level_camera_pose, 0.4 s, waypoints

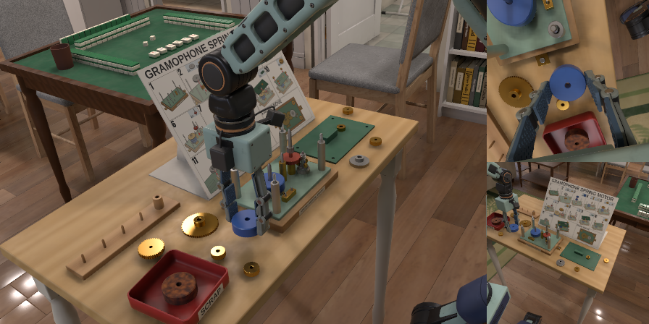R -46 546 693, 0 100 1, 79 1 -62, 57. Camera 611, -5 53 85, 100 10 0
R488636423500600501579501438057

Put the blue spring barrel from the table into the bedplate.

R492616434501600501579500438050
